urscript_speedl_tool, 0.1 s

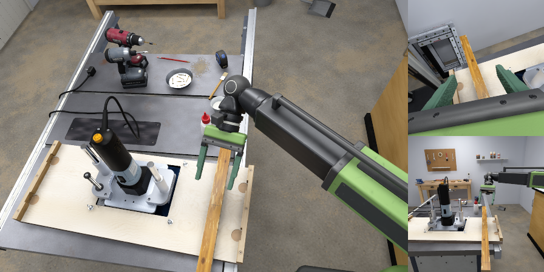R -49 738 338, -30 61 -73, -94 -5 34, 82. Camera 955, -9 83 55, 99 11 0

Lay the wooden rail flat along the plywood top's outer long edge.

speedl(in_tool([-0.004, 0.005, 0.007, 0.03, -0.05, 0.04]), a=5)
rq_move(65)
